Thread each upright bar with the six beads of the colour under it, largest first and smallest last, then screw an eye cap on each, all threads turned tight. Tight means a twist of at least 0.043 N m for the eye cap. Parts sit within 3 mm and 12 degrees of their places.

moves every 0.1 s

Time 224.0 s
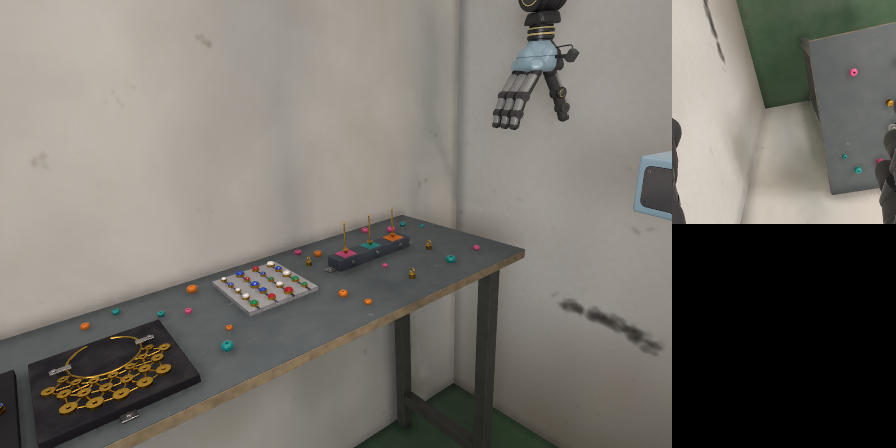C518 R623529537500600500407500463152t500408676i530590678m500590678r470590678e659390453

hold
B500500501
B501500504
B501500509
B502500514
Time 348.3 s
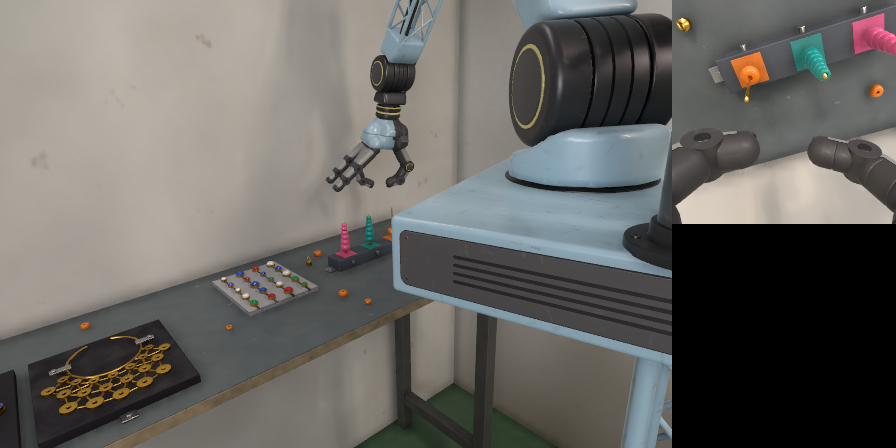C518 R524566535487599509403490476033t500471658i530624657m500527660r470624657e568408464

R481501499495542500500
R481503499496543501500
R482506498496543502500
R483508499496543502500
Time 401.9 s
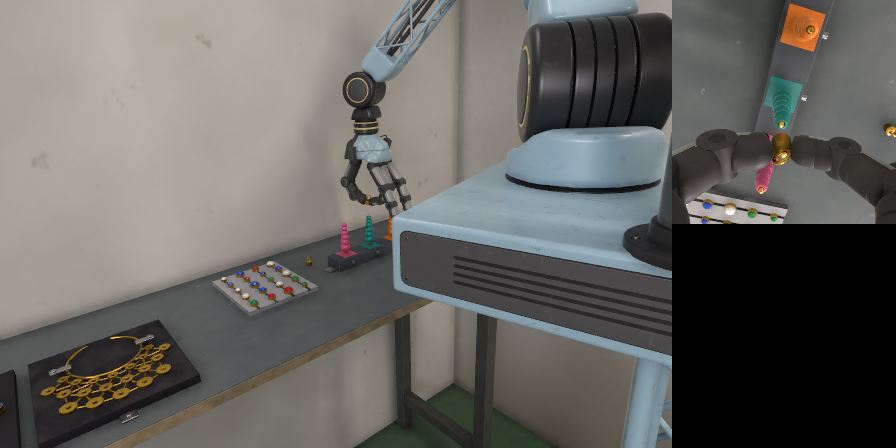C518 R517575525500600500576500435010t500480658i530595676m500514660r470598675e588426479

R500508500t500503499i500501499m500495498
R500515500t500502499i500504498m500496498r500501499
R499516500i500506497r500503498
R499511500i500508496r500506496
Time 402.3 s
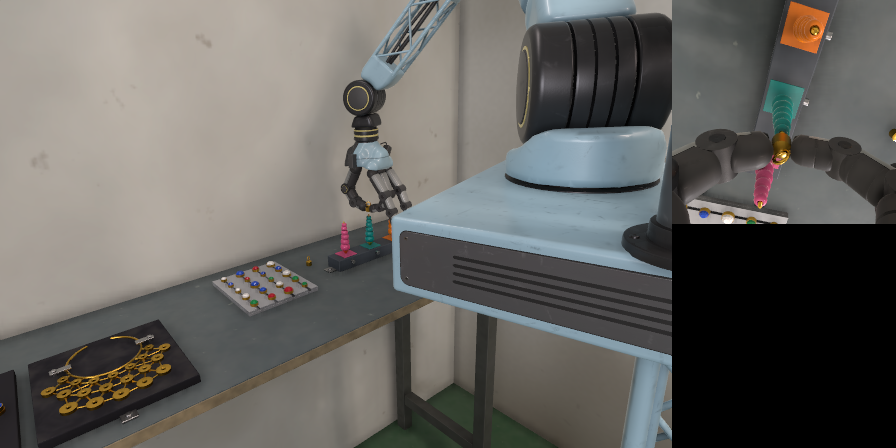C518 R517580525500600500576500435011t500480658i530599674m500514660r470599674e587428481

R500506499i500508496m500497498r500507496
R501504500t500502499i500507496r500507496
R500503500i500506497r500506497
R500503500i500505497r500505497
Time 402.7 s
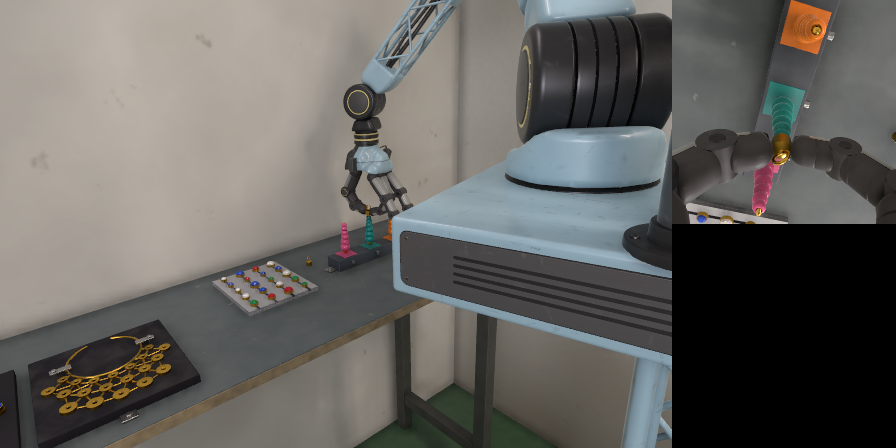C518 R517581525500600500576500435011t500480658i530607670m500514660r470607670e586429482

Rt500501499i500504498r500504498
Ri500503498m500497499r500503498
hold
Rr500501499
Ri500501499r500501499
R500501500500504500500i500501499r500501499
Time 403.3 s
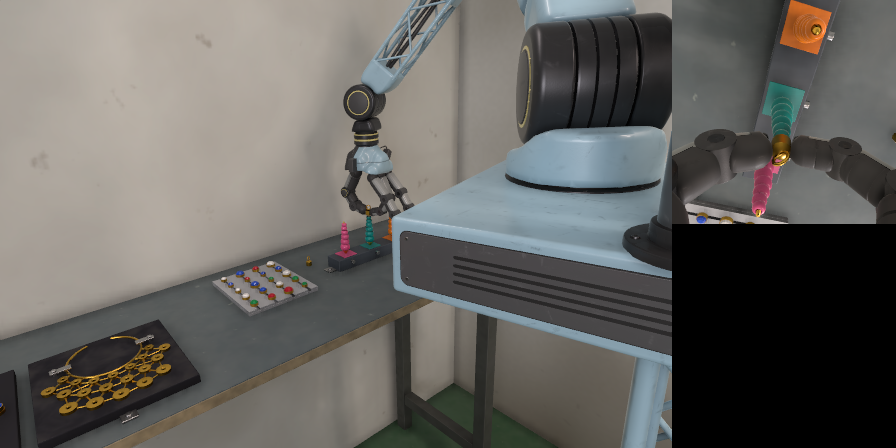C518 R517582525500600500576500434011t500480657i530611667m500514660r470611667e586429482

R499501500500511500500
R499502500500524500500
R499502500500538500500
R499501500500548500500
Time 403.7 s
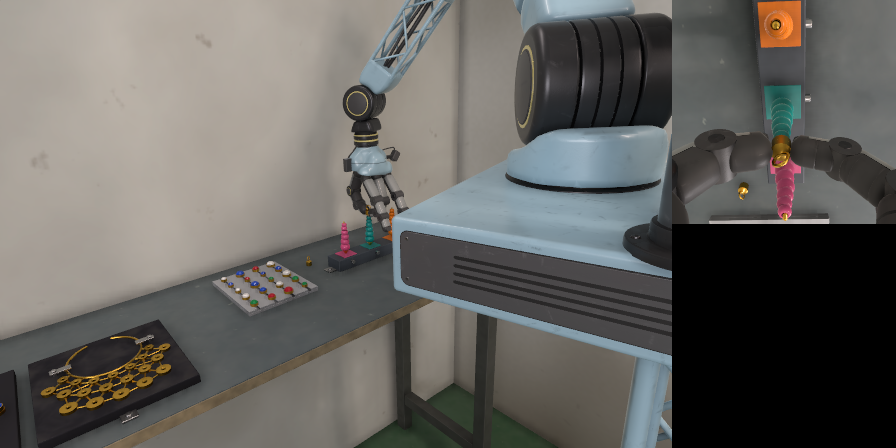C518 R517582525500600501545500411011t500480657i530612667m500514659r470612667e581427481

R499501500500553500500
R499501500499554500500
R499501500499554501500
R499501500500554501500
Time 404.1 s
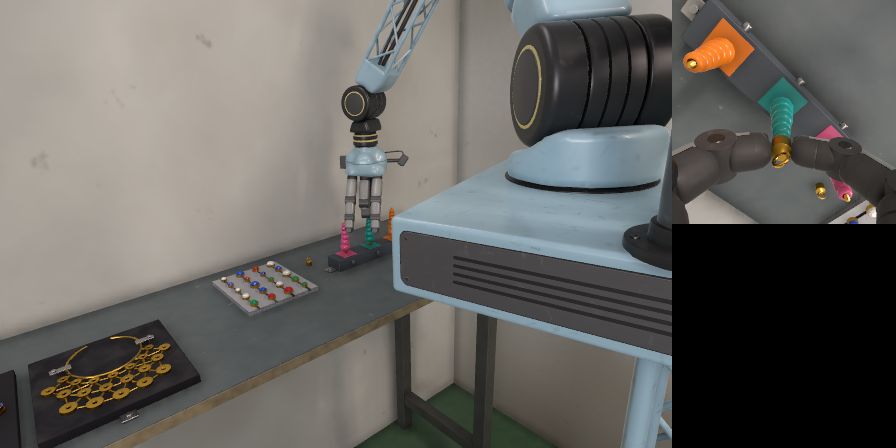C518 R516582525499600500472500404011t500480657i530612667m500514659r470612667e570422477

R500501500500555500500
R499501500500556500500
R500501501499556500500
R500500500499556500500
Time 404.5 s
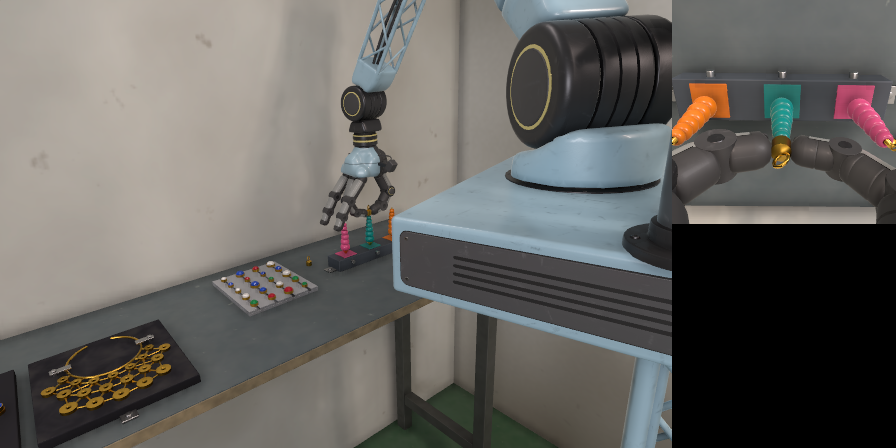C518 R516582525500600500412500452011t500480657i530612667m500514660r470612667e559418473

R500500500499556500500
R500501500500556500500
R500500500500556500500
R500500500500556500500
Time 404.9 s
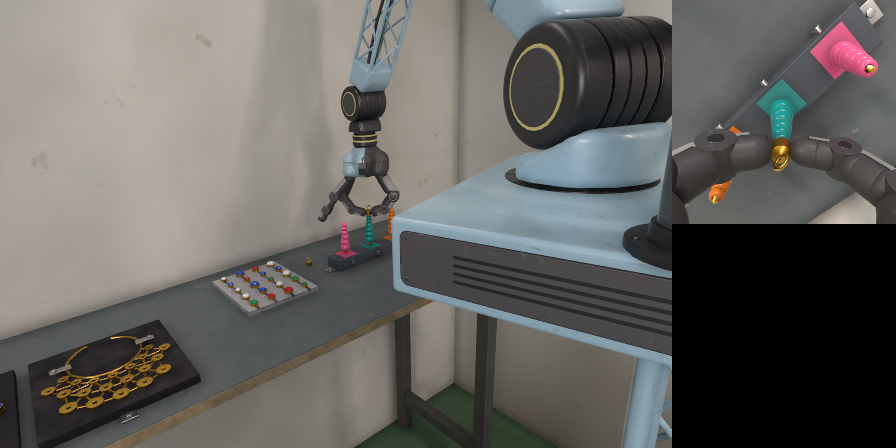C518 R516582525500600500402500519011t500480657i530612667m500514660r470612667e548416470

R501500501500556500500
R501501500500556500500
R501501500500556500500
R501501500500556500500i500501500r500501500e476501493
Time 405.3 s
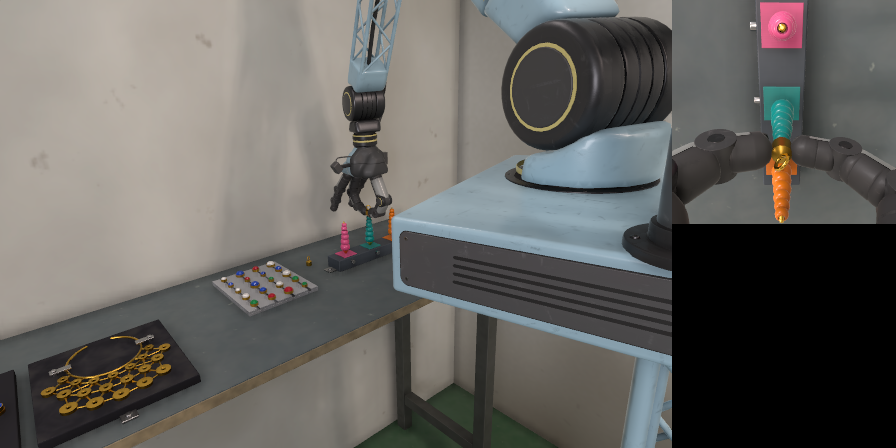C518 R516582525500600501453500588011t500480657i530612667m500514660r470612667e537416465

R501501499499557500500
R501501499499557500500
R501501499500556500500
R501500498500556500500
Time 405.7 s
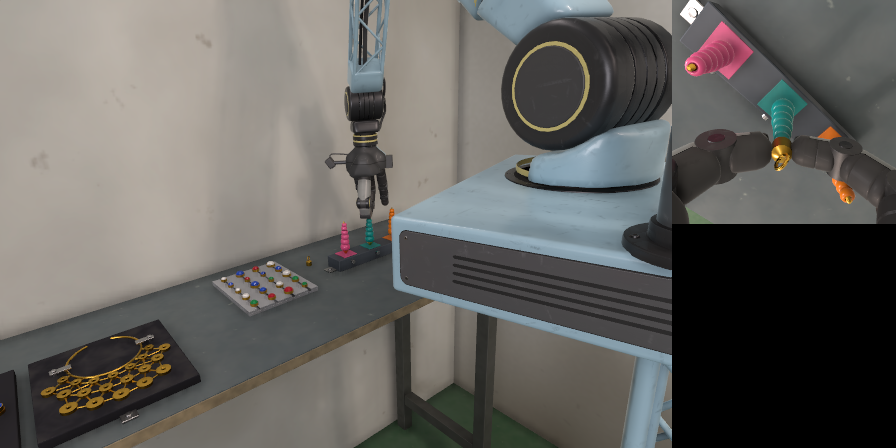C518 R516582526500600500530500596011t500480657i530613667m500515660r470613667e528416462

R500500498500556500500r500501499
R500501498500556500500
R500501498500556500500
R500501498500556500500t500501500r500499500
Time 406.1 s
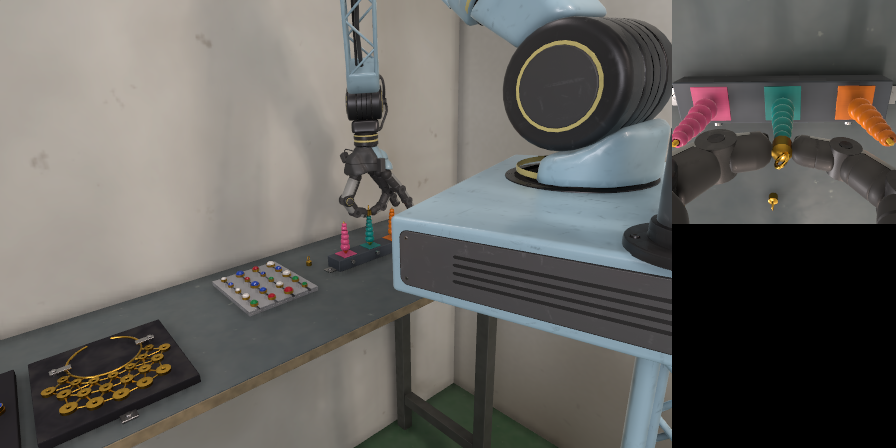C518 R517582525500600500589500546011t500480657i530613667m500515660r470614666e517419457

R500501498500556500500
R499501498500556500500
R499501498500555500500
R499501498499554500500
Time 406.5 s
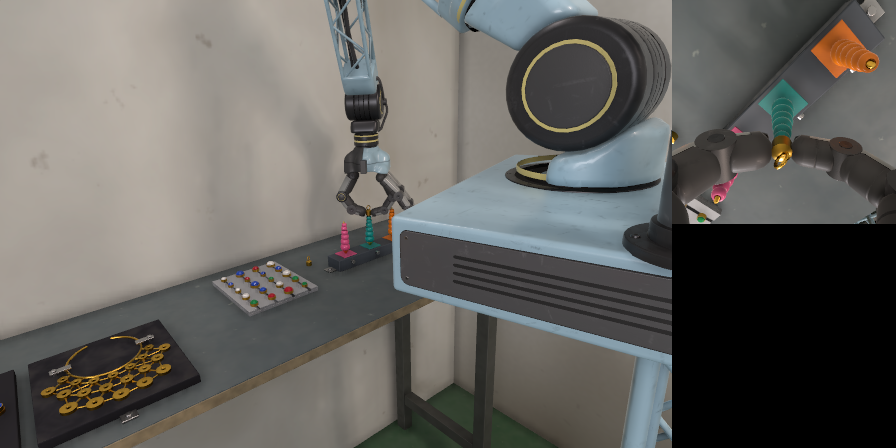C518 R517582525500600501595500470012t500480658i530613667m500515660r470612666e506422453

R499501498499553500500
R499501499500552500500
R499501499500551500500
R499501499500551500500
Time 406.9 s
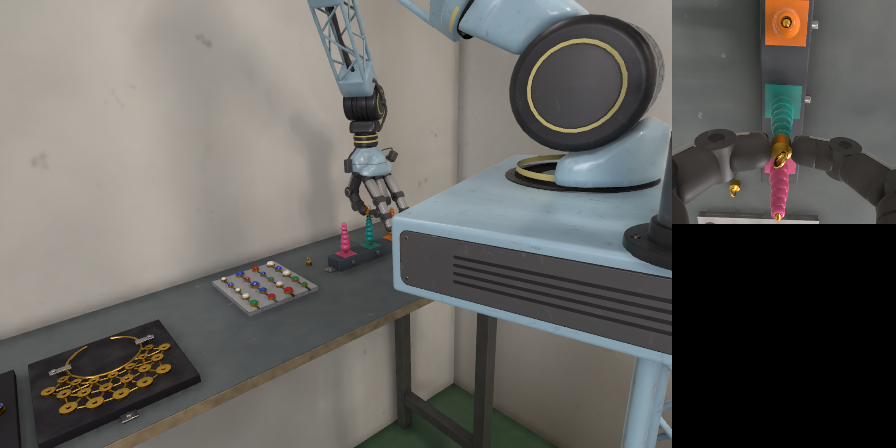C518 R516582525500600500551500414011t500480658i530613667m500514660r470612666e496428448

R500501500500550500500
R500501500500549500500
R500501500500542500500
R500501500500525500500
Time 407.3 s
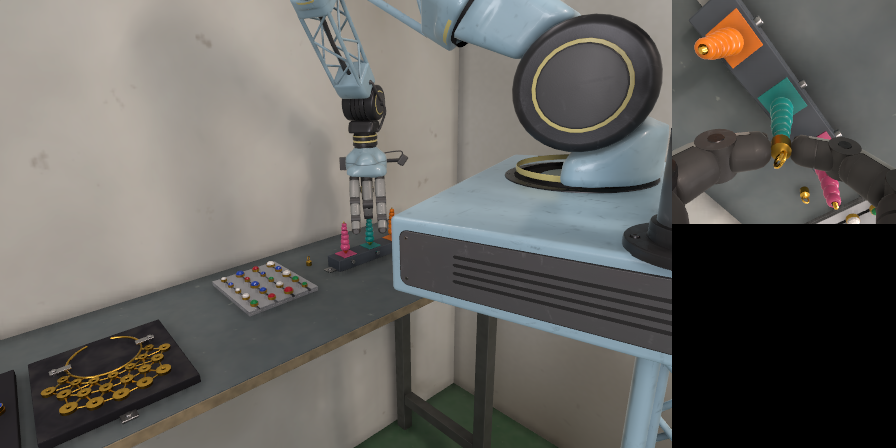C518 R516582525500600501491501400011t500479658i530613667m500514660r470612666e487434445

hold
hold
R500500500499495500500
R500500501499489500500t500501500m500499500
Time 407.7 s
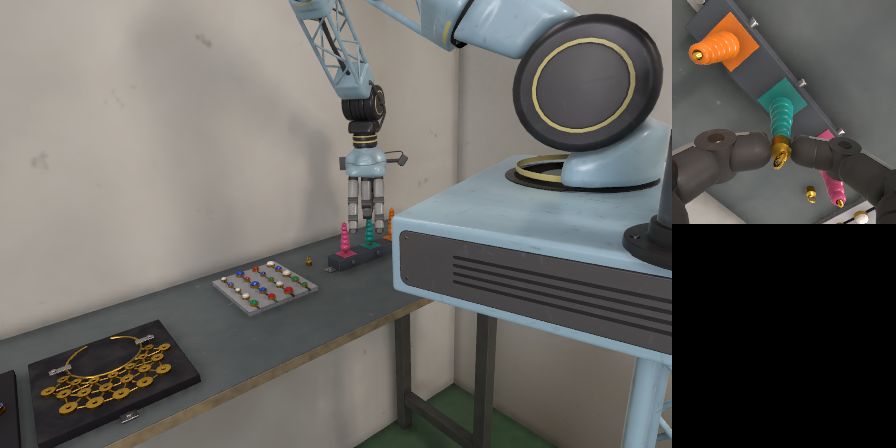C518 R516582525500600500492500400011t500479658i530613667m500514660r470612666e486434445

R500500501500474500500t500499500m500501500
R500500501501460500500
R501499500501452500500m500501500
R501499500500451500500t500498500
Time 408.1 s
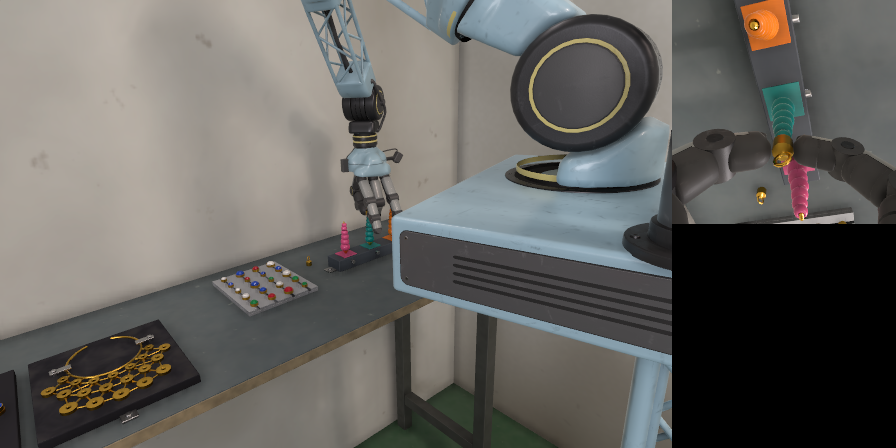C518 R516582525500600501545500411014t500479658i530613667m500516660r470612666e492430447

R501500500500450500500t500497500m500502500
R500500501500449500500t500496500m500503499
R500500501500448500500t500498500m500503499
R500499500500447500500t500500499
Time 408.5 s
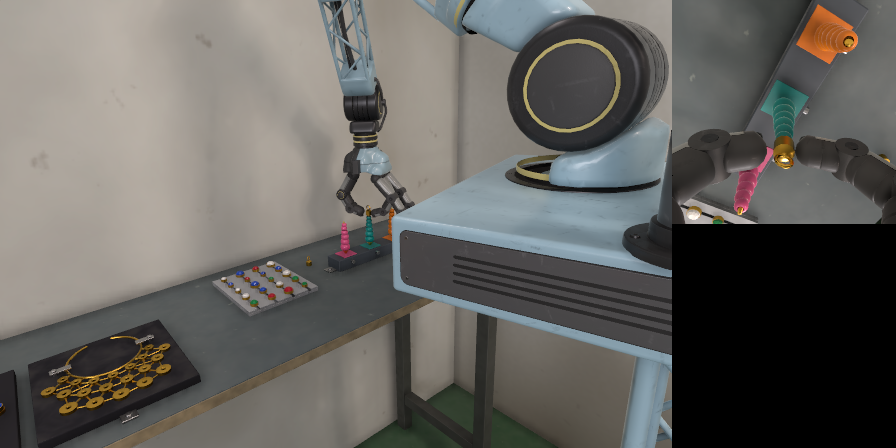C518 R516582525500600500593500462020t500476658i530613667m500519660r470612666e502424452

R500499500500446500500t500501500i500503498m500502500r500503498
R500499500500446500500i500507494r500508495
R500500501500446500500i500509493r500509493
R500500501500445500500i500508493r500508494
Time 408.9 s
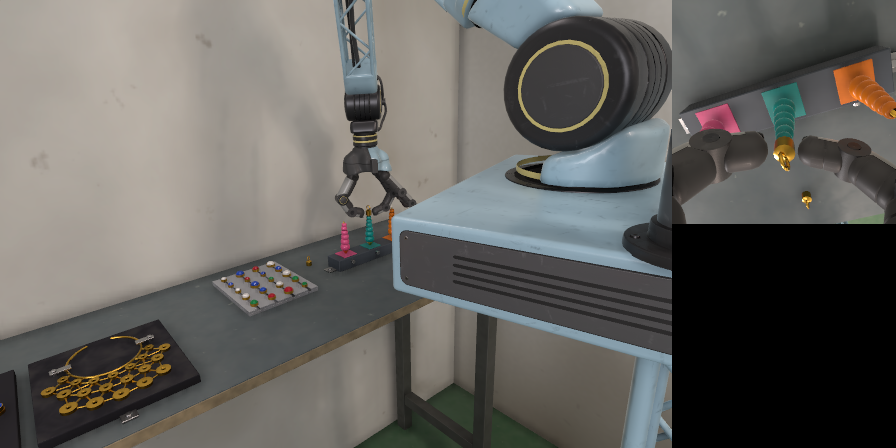C518 R516582525500600500593500536020t500476658i530620661m500520660r470620661e513420456

R500500500500444500500i500506495r500504496
R500499500500443500500
R500499500500443500500r500504496
R500500501500443500500r500505496
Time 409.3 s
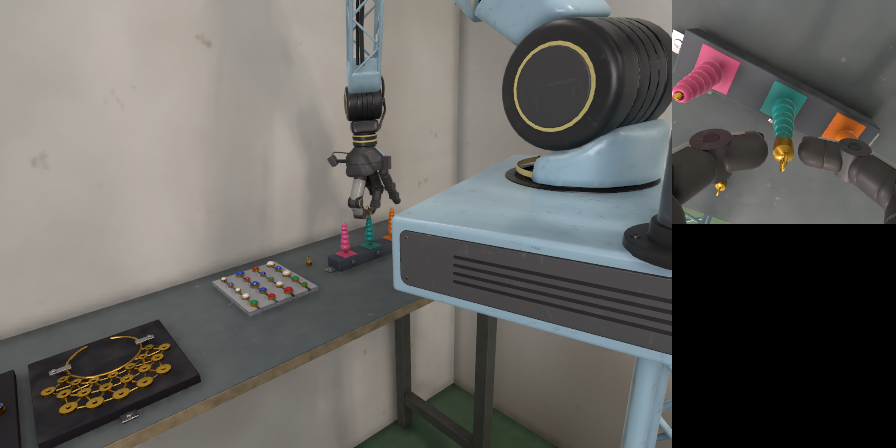C518 R516582525501600500539500592020t500476658i530624657m500520660r470620661e523417460

R500500501500443500500
R500500500500443500500
R500499500500444500500r500501499
R500500500500444500500
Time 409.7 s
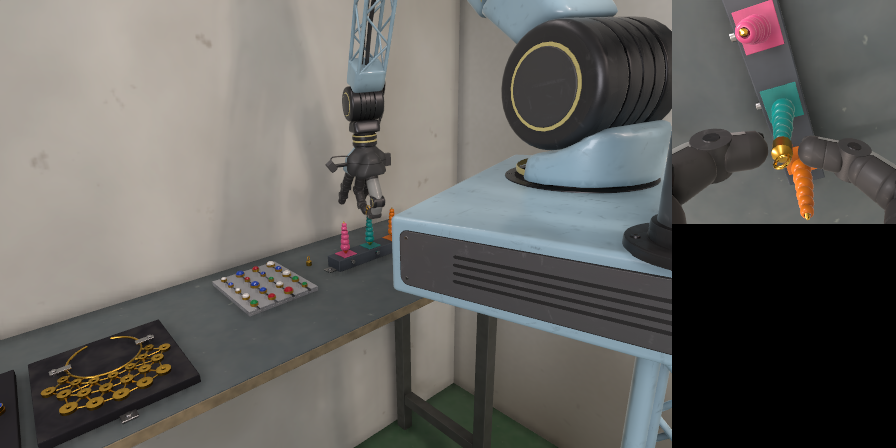C518 R516582526501600500470500595020t500476658i530624657m500520660r470625657e534416464

R500500500500443500500
R500500499500443500500
R500500499500444500500
R499500500500444500500
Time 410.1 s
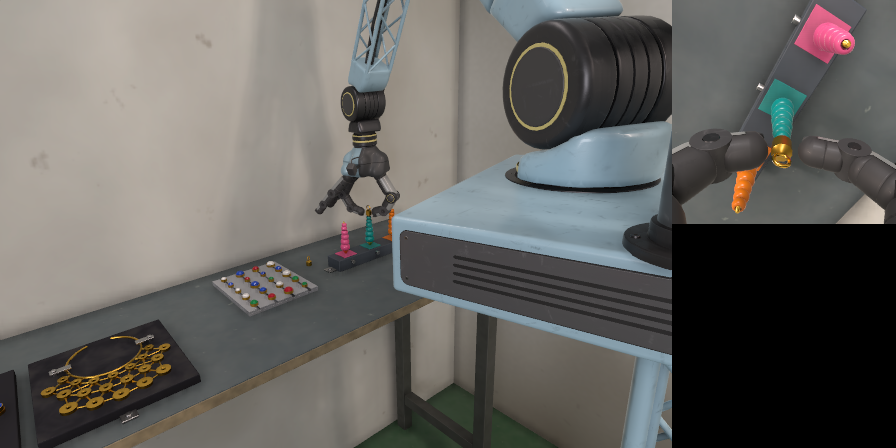C518 R516582525500600501407500536020t500476658i530624657m500520660r470625657e545416468

R500500500500443500500
R500500500500443500500
R501500499500443500500
R500500499500444500500
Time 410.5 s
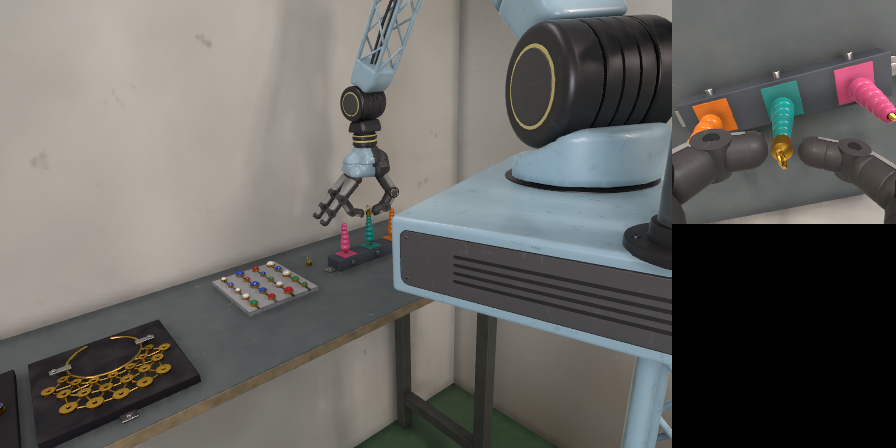C518 R516582525500600501409500458020t500476658i530624657m500520660r470625657e556417473

R500500499500444500500
R500500499500443500500
R500500499500443499500
R501500500500444499500
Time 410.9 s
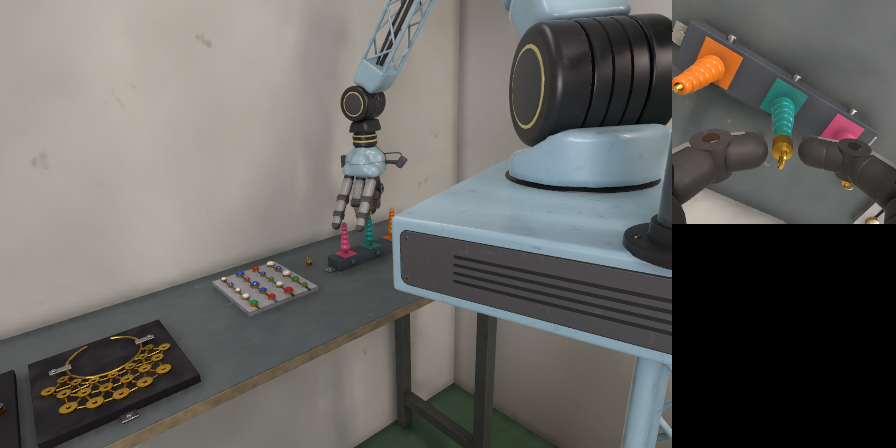C518 R516582525501600500466500406020t500476658i530624657m500520660r470625657e567421477

R500500500500446500500
R501500500500447500500
R501501499500448500500
R500500499500448500500
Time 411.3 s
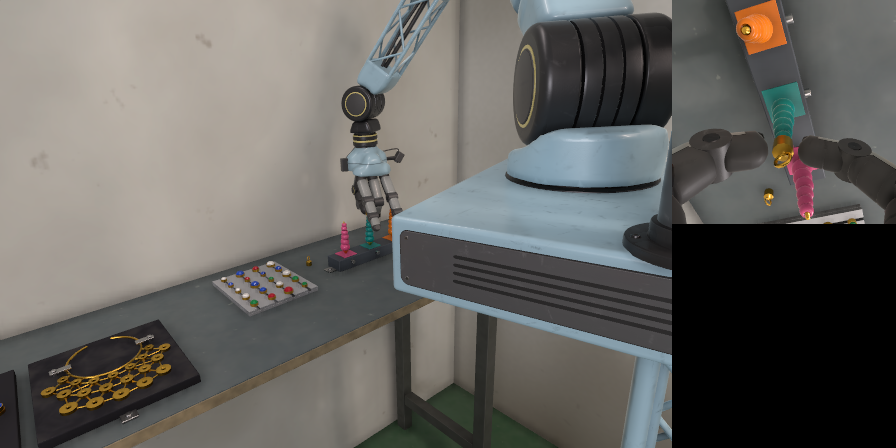C518 R516582525500600500539500408020t500476658i530624657m500520660r470625657e578425480

R500500500500449500500
R501500501500460500500
R501501500500479500500
hold
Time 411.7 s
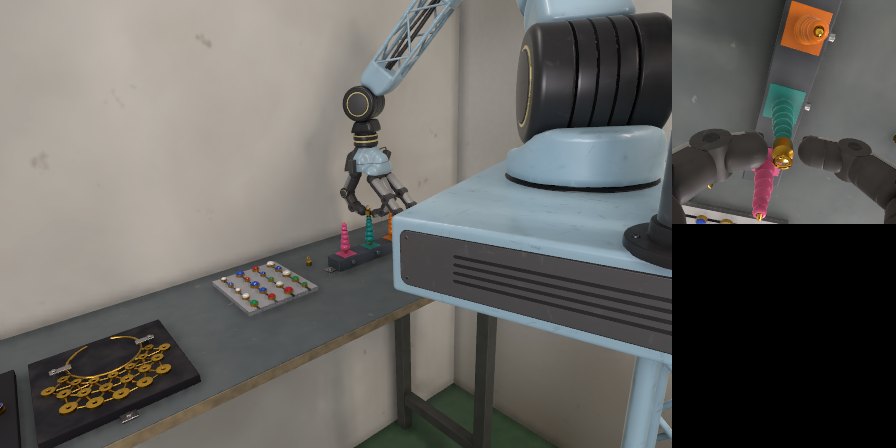C518 R517582525500600500576500435020t500476658i530624657m500520660r470625657e585430483

hold
R500499500500500500500
hold
hold
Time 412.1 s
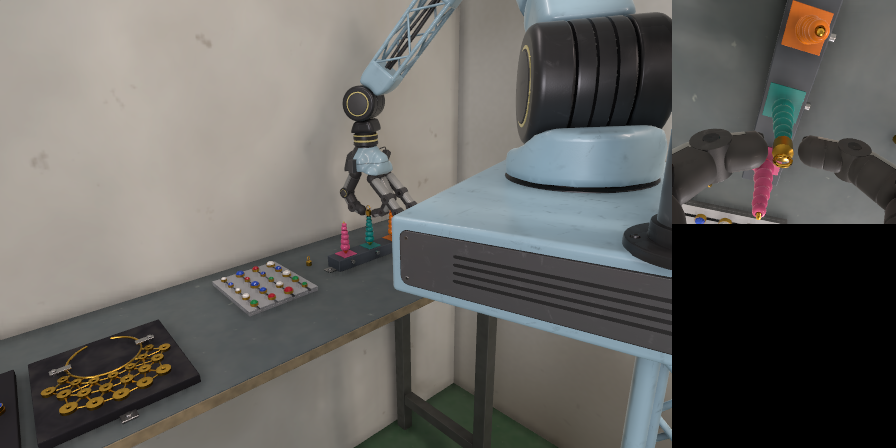C518 R517582525500600500576500435020t500476658i530624657m500520660r470625657e586430483

R499500499500502500500t500502500m500499500
R499500499500503500500t500505500m500495500
R500500499500504500500t500505500
R500500500500504500500t500504500m500495500
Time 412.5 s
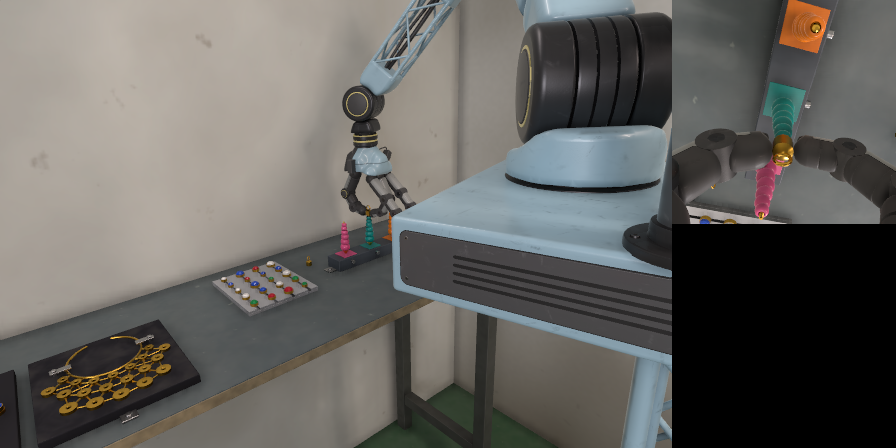C518 R516582525500600500574500433014t500480658i530624657m500517660r470625657e585430483

R500500500500505500500t500499500m500495500
R500500500500505500500t500499500m500499500
R500500500500509500500t500500499i500496503m500498499r500497503
R500500500500515500500i500494505r500495504
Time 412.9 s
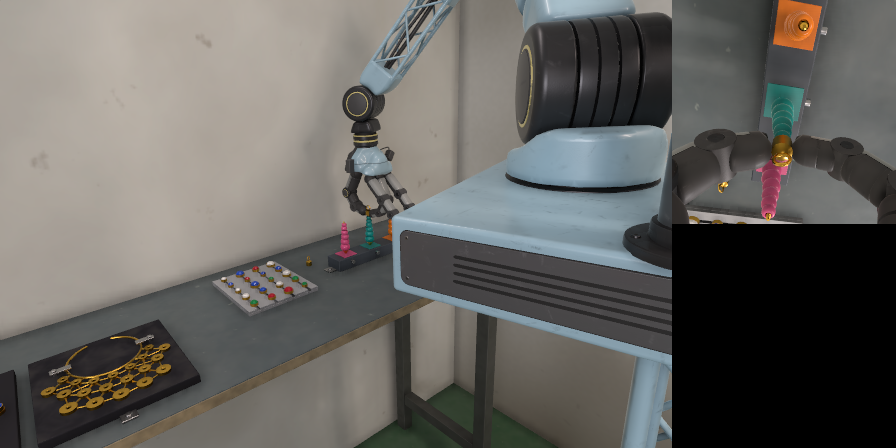C518 R516582525500600500568500427013t500479658i530624658m500515660r470624657e584429482

R499500500500529500500t500503499i500493506m500497499r500495505
R499500500500542501500i500493505
R499500500500550501500i500494504r500495504
R499500500500553500500t500501500i500496503
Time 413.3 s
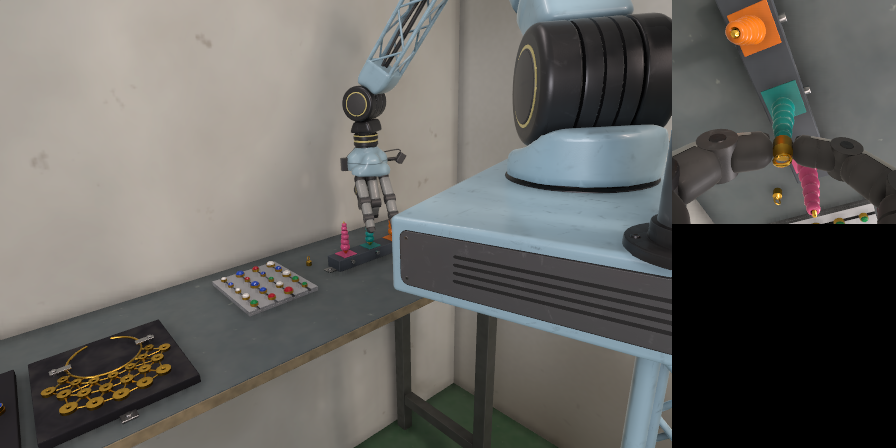C518 R516582525499600500514500401011t500481658i530614665m500515660r470618663e577425480

R499500500499554500500
R499500500499554500500i500499501r500497502
R500500500500554500500
R500500501500555500500
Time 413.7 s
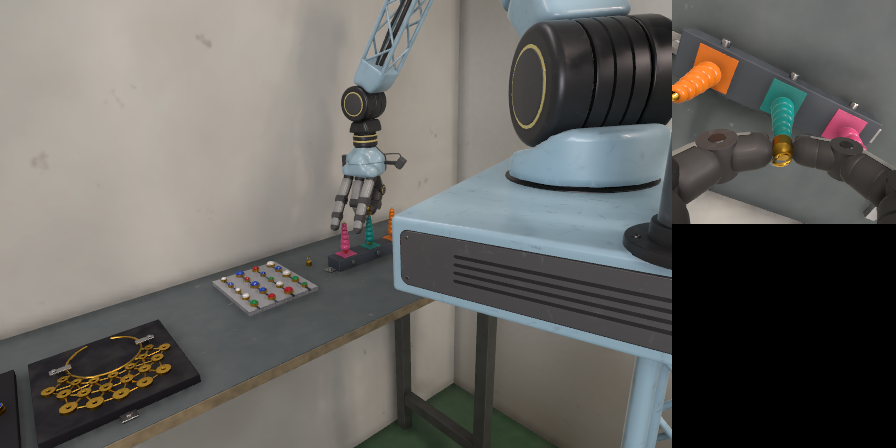C518 R516582525500600500450500414011t500480658i530613666m500515660r470614666e565420476

R500500500500557500500r500498501
R500501500499558500500
R500500500499559500500
R500501500500559500500
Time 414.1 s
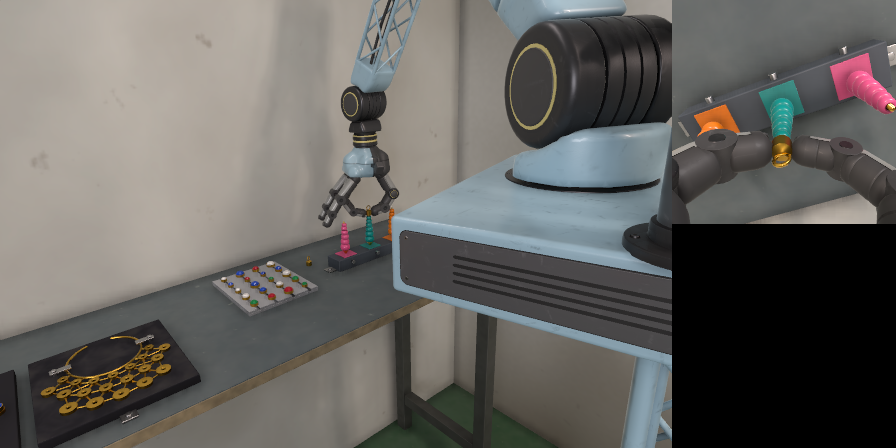C518 R516582525500600500401500487011t500480658i530613666m500515660r470612667e554417472

R500500500500559500500
R500500500500559500500
R500500501500559500500
R500500500500559500500
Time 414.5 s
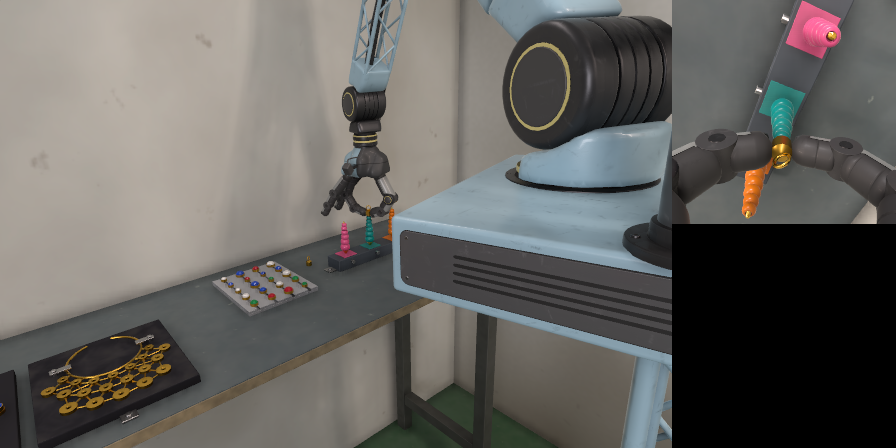C518 R516582525500600500417500556012t500480658i530613666m500515660r470612667e543416468

R500500500499559500500
R500501500499559500500
R501501500500559500500
R500500499500559500500
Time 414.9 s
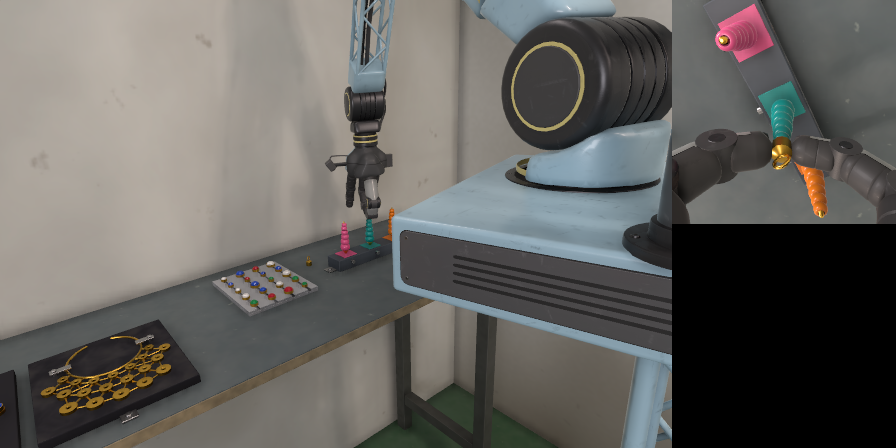C518 R516582526500600500486500599011t500480658i530613666m500515660r470612667e532416464

R500500499500559500500
R500501499500559500500
R500501499500559500500
R500501499499558500500
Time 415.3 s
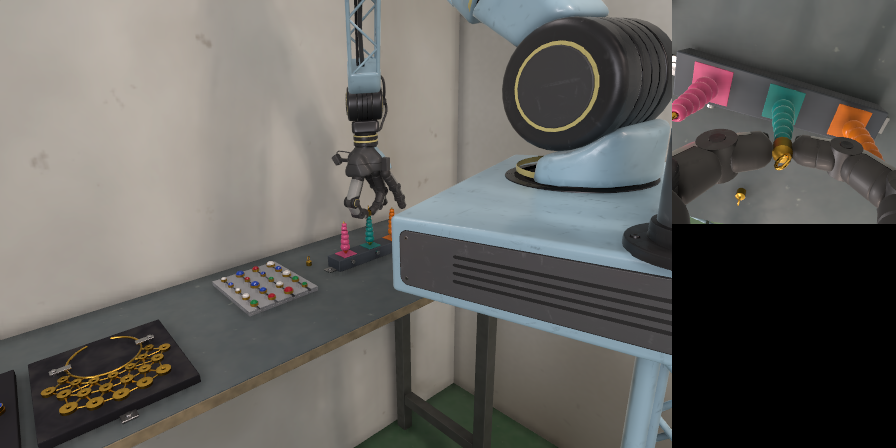C518 R516582526500600500571500570012t500480658i530613666m500515660r470612667e520418459

R500501499499557500500m500497498
R500501498500556500500
R500501498500556500500
R500501498500555500500
